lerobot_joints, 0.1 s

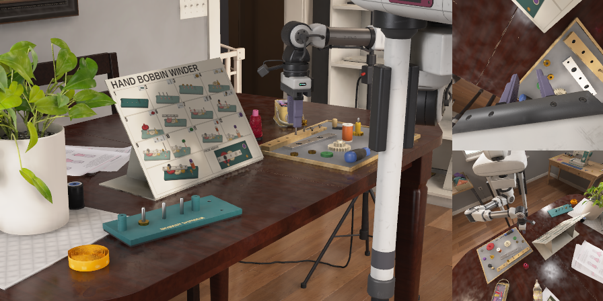R joints 44 101 -76 127 -73 94 4, 579 139 118, 0 1 -100, 99 -14 0, 36. Torso joints 659. Base. Camera -1139 999 583, 90 -35 -27, -37 -93 -1
{"j1.pos": 43.6, "j2.pos": 101.0, "j3.pos": -75.6, "j4.pos": 127.3, "j5.pos": -72.6, "j6.pos": 93.8, "j7.pos": 3.8, "grip.pos": 33, "t1.pos": 658.8, "forward.pos": 0.0, "left.pos": 0.0, "turn_left.pos": 0.0}

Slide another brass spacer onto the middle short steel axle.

{"j1.pos": 49.5, "j2.pos": 98.9, "j3.pos": -78.4, "j4.pos": 126.3, "j5.pos": -76.0, "j6.pos": 93.6, "j7.pos": -0.1, "grip.pos": 33, "t1.pos": 658.8, "forward.pos": -0.3, "left.pos": 0.1, "turn_left.pos": 0.0}
